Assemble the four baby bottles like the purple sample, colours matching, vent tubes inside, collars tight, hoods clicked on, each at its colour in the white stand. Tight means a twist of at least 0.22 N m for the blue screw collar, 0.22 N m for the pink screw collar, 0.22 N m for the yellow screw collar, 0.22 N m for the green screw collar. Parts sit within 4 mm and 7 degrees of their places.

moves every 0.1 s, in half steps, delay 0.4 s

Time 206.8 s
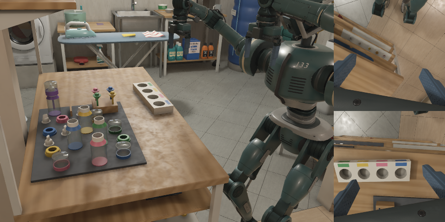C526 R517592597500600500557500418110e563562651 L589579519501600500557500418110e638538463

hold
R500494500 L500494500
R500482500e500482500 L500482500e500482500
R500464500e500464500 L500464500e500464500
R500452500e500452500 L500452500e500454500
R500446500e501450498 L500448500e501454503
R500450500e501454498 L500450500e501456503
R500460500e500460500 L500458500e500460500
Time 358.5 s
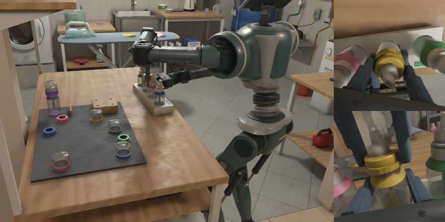C526 R477640610408507462462500593053e600626653 L481633613500600500497500600054e480580537

L500500500500564500500
L501500498499594502500
L501500498499604502500
L501500498499606502500
L498500499497606501500
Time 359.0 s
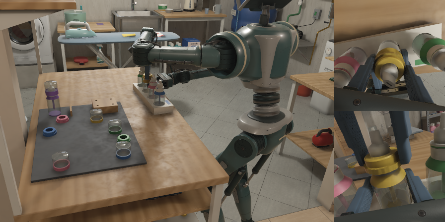C526 R477640610408507462462500593053e600626653 L481633613500600500510500600053e480580537

L498502499497608501500e500490500
L499502497499608502500
L499502497499606502500
L499502497498606504500
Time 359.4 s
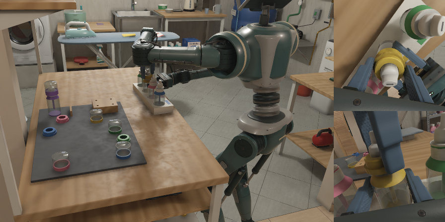C526 R477640610408506462462500593053e600626653 L481633613500600501575499566053e480580537

L498502499498606504500
L498502499498606504500
L496502498501606503500
L496502498501606503500
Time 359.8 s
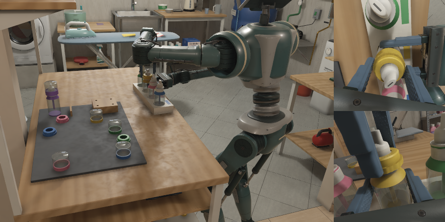C526 R477640610408506462462500593053e600626653 L481633613501600500600499494053e480579537

L498502499501606503500
L498502499501606503500
L498502499501606503500
L497502501501606503500
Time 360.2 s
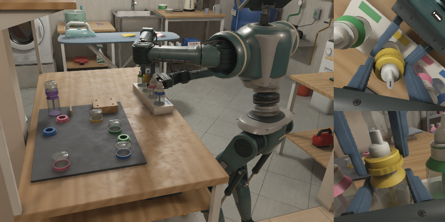C526 R477640610408507462462499593053e600626653 L481633613501600500568499427053e481579538

L497502501502582501500
L497500501502542501500e499492493
hold
hold
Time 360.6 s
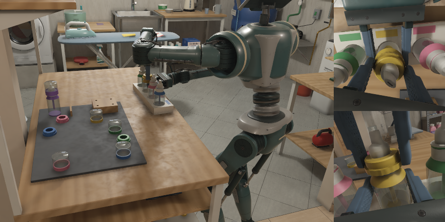C526 R477640610408507462462499593053e599626653 L481633613501600499497499400053e481579538

hold
L500500500502542501500
L500502500502584501500
L500502500503604499500
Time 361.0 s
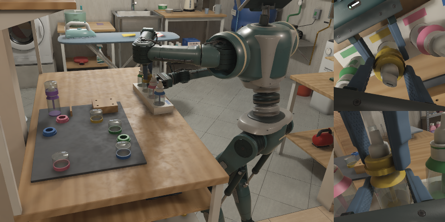C526 R477640610408507462462499593053e599625653 L481633613500600499469499405053e481578538

L498502499501598498500
L500502500500564500500
L500502500500528500500
hold
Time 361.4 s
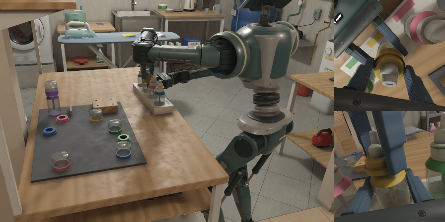C526 R477640610408507463462500593053e599625653 L481633613500600499435499424053e481578538

hold
R501500498500496500518 L502502501500504500515
hold
hold
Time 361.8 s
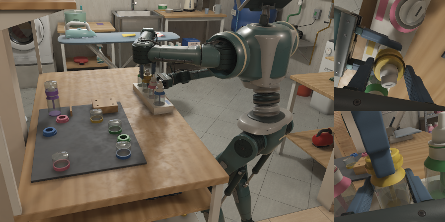C526 R477640611407507464464500593052e600627653 L481633613500600500412500452053e480579537

L500498500
R502500501 L500494500
R518500508 L500476500
R537500514 L499452497
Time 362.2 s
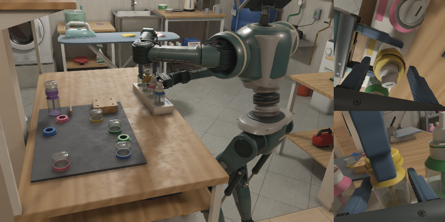C526 R477640610407507463463500593066e600626653 L481633613500600500412500453068e480579538

R564502523 L494424493500490500500
R579500523 L487410485499478497500
R581500498 L469432471497452497500
R571500461 L450468454495426496500
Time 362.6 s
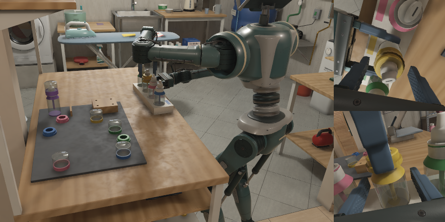C526 R479640612408507462462500593070e601626654 L481630613500600500412500453068e480578537

R554500432 L441502446496414494500e496496459
R538500423 L438518447496412494500
R526500435 L440524448497412492500
R516500457 L442526449499412493500
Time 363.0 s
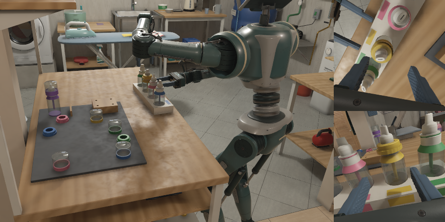C526 R495640614408507463463500593070e615628661 L476615609501600499426500433068e480572535

R507500479 L441526450501412494500
L441524450501412494500
L441524450501412494500
L441524450503412493500
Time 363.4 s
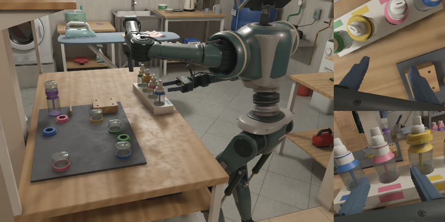C526 R503640600407507463463500593070e621633657 L464618597507600499482500402068e480572527

L438524451505412493500
R500500500 L436524451504412495500
L438524451504412495500
L438524451506412496500e507502464
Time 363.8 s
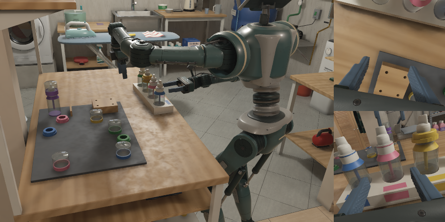C526 R504640598408507463462500593070e621634656 L450624585511599506552500414068e481576516

L436524451507414499500
L435524450507412499500
L435524450507412499500
L435524450506412501500
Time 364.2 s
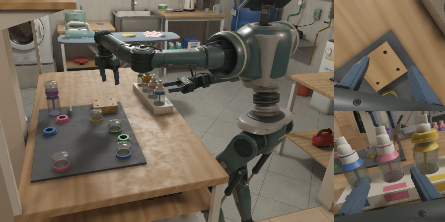C526 R504640598408507463462500593070e621634656 L439629576508599515590499456068e482578510

L435524450506412502500
L434524447506412502503
L432524445505412504500
L432524445505412504500
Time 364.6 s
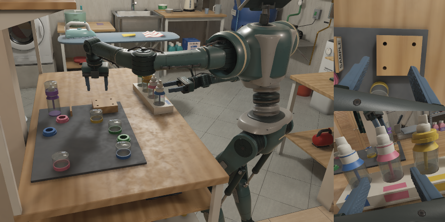C526 R504640598408507463462500593070e621634656 L425634565497598521598499519068e484579504

L434524445504412506500
L434524445504412506500
L439522445501414507500
L444522448501422507500
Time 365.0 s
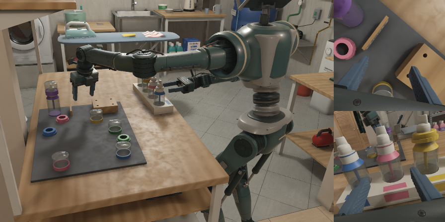C526 R504640598408507463462500593070e621634656 L411639553481597517567500574071e484580502

L458516462500440504500
L474510475499460502500
L486504487499480502500
L493502495499492502500
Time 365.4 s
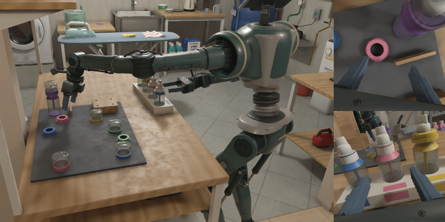C526 R504640598408507463463500593070e621634656 L398644541470595503510500599071e483582507

hold
L500500500
hold
hold
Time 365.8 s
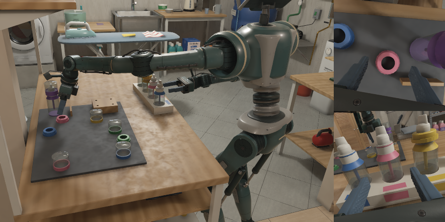C526 R504640598408507463462500593070e621634656 L393646536468595495485500599071e481584515

L499514502
L497530503
L497542501
L498544499
L500538500
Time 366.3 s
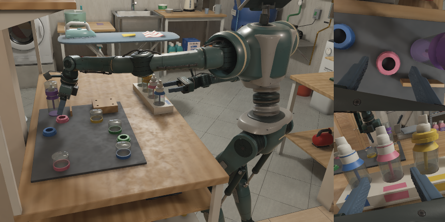C526 R504640598408507463462500593070e621634656 L393646536468595495484500599071e481584515

L499528502
hold
L500504500
hold
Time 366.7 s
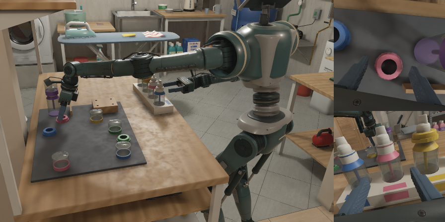C526 R504640598408507463462500593070e621634656 L392654536468595495484500599071e481588519

hold
L500500500499500502469
hold
hold
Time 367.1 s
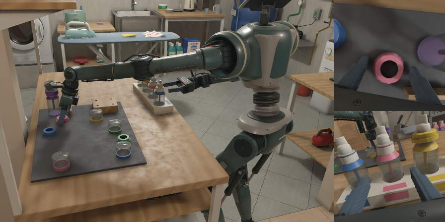C526 R504640598408507463462500593070e621634656 L392657536468595495485500599071e481589521

hold
hold
hold
L500490500
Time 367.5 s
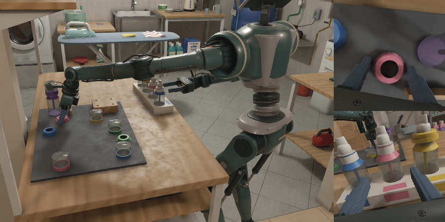C526 R504640598408507463462500593070e621634656 L392657536467594495484500599054e481589520

L500468500
L507440503
L520416509e502452446
L540414519501502498500e508448436
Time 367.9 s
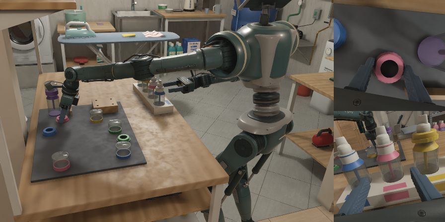C526 R504640598408507463462500593070e621634656 L392657536467594495485500599051e481589520

L563426532501504498500e514464432
L580444541501504498500e515476435
L590460548500504500500
L596472550501506498500
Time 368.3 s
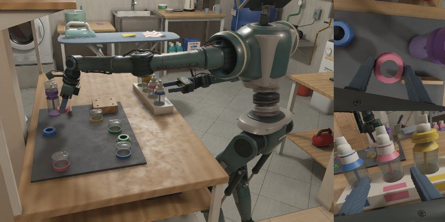C526 R504640598408507462462500593070e621634656 L395644538467594495485500599051e481583513

L597476553501506498500
L597476553501506498500
L597476553501506498500
L595476552499506497500
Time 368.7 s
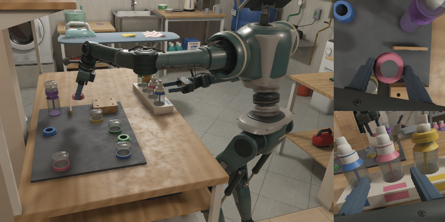C526 R504640598408507463462500593070e621634656 L412632547467594496488500599051e485577499

L597476553499506497500
L599476554500506500500
L597476553500506500500
L597476553501506498500e490488528
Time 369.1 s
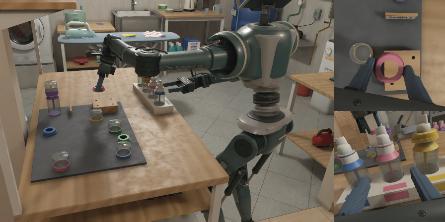C526 R504640598408507462462500593070e621634656 L432627558467594498492500600051e488576494

L596476555499506497500e486484537
L599476554e484482547
L597476553501506498500
L597476553501506498500
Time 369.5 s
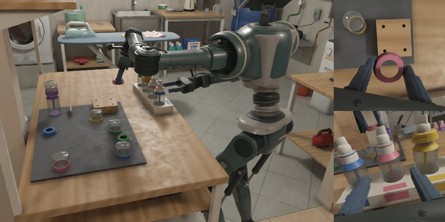C526 R504640598408507463462500593070e621634656 L454621571467594499497500600051e486575497

L595476552500506500500
L595478552498506499500
L592480549499506497500
L573492538501504498500
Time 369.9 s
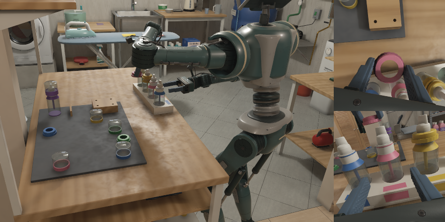C526 R504640598408507463462500593070e621634656 L472617581467594501501500600051e484572504

L542512523
L518520510
L505514504
hold
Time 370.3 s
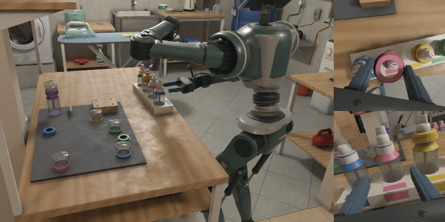C526 R504640598407507463463500593070e621634656 L492612591467594501505500600051e481569519

L500502500
hold
hold
hold
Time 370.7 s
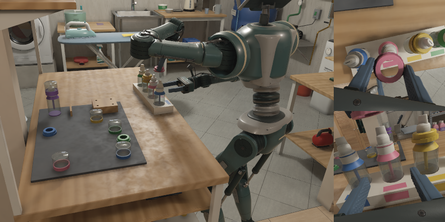C526 R504640598408507463462500593070e621634656 L495615594467595502505500600051e480569525

L489502500e501496494
L478506501e500498489
L473510501e500504489
L473514501e500506489
L480520500
L487526501
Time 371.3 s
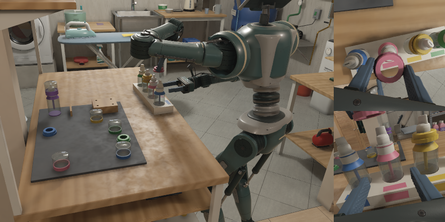C526 R504640598408507463462500593070e621634656 L493616594468595502505500600051e480569524

L496532500
L497534501
L500536500
L500536500
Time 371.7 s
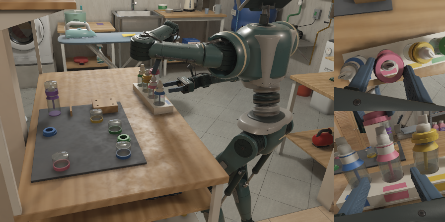C526 R504640598408507463462500593070e621634656 L489619594468595502505500600051e480570522

L500534500
L500530500
L500518500
hold
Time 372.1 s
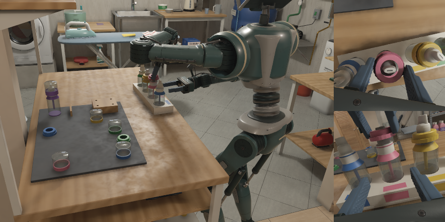C526 R504640598408507463462500593070e621634656 L489626594468595502505500600051e480574522

hold
L500506500498500499517
hold
hold
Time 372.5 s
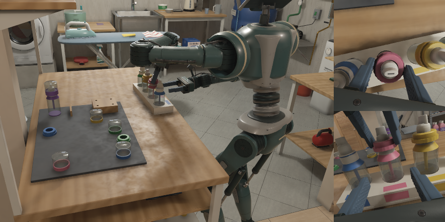C526 R504640598408507463462500593070e621634656 L489631594467594502505500600051e480576522

hold
hold
L501498498500492496500
R496500498 L501498498500480489500
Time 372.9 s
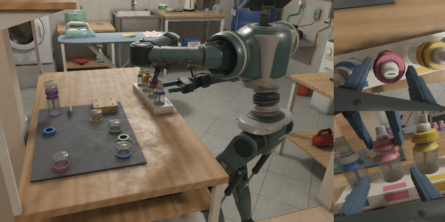C526 R504640598408507463462500593070e621634656 L489632594467595501505501600064e480576522

R485500495 L501498498501468483500
R469500491 L501500498502458479500
R454500485 L503500499506452476500
R446500479e448498475 L503500499507450475500
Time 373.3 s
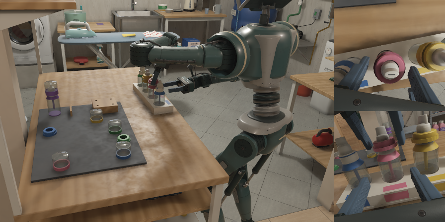C526 R504640598408507463462500593070e621634656 L489631593469595500501501600068e480576522

R444498478e448496473 L502500501508454477500
R450500480501500498500e452494475 L501502503509458480500
R461500485 L501502503508468486500
R472500490 L499502502506472492500
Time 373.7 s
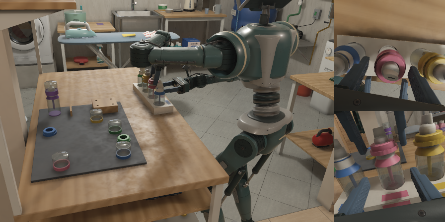C526 R496640596408507462462500593070e615634654 L489631593485599495470500595068e480577522

R485500495 L500500500503448497500e501498494
R494500498500500500474 L500500500503424499500
R500500500 L502500501500442500500
L500500500500476500500
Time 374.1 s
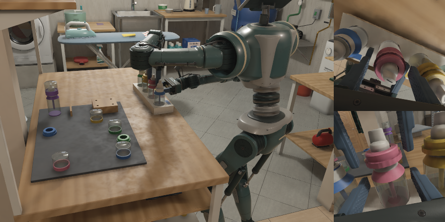C526 R487640592408507462462500593070e605633649 L489632594499600499444500583068e480579519

hold
hold
hold
hold
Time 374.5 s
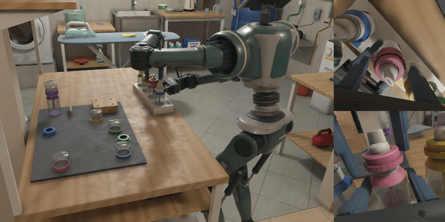C526 R485640591408507462462500593056e603633647 L489632594500600499416500555068e480579519

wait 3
L500502500500488500500
L499504502500478500500
L499504502501484498500
hold
L501500498500498500500
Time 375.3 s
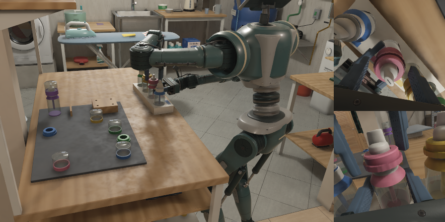C526 R485640591408507462462500593053e603633647 L489632594500600500416500555068e480579519

hold
L500500500500500500472
hold
hold
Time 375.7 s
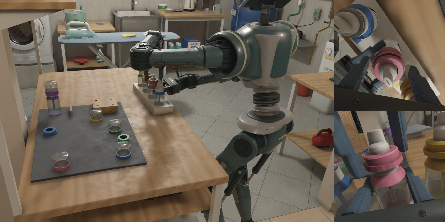C526 R485640591408507462462500593053e603633647 L489632594500600500411500546068e480579519

hold
hold
hold
hold
